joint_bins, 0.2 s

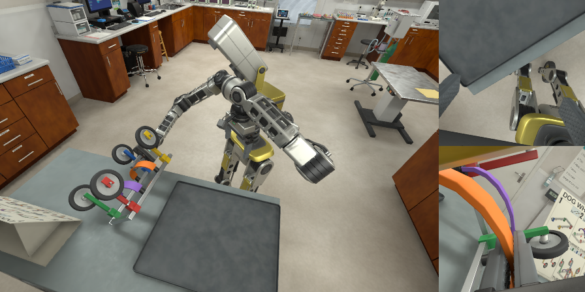R joints 47 32 -68 77 38 12 -31, 618 -46 161, 71 70 0, 47 -48 74, 6. L joints 117 65 -73 128 -53 113 -107, 267 240 388, 0 0 -100, 0 -100 0, 110. Torso joints 478. Base. Camera 616 678 883, -39 -63 -67, -87 50 5

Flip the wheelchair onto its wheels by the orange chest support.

131 129 125 131 145 125 156 0 128 128 128 128 128 128 128 255 128 128 128 128
